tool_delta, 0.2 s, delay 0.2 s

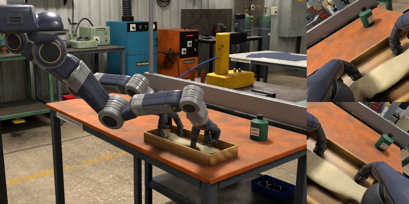R 160 477 1302, -12 98 13, 70 -1 71, 54, tips 15 12 124, 24 81 125, 6 82 125, -10 40 66, -22 39 59. L 65 475 1410, 11 98 -13, -80 1 -61, 55, tips 15 -12 125, 24 -82 126, 7 -82 125, -10 -40 66, -22 -40 59. Base. Camera 499, 0 23 97, 100 0 0

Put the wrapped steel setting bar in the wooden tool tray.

R504500475500500500501t500500500i500501500m500500500r500500500l500500499 L505500475500500500499t500500500i500500500m500500500r500500500l501501501 B500500500
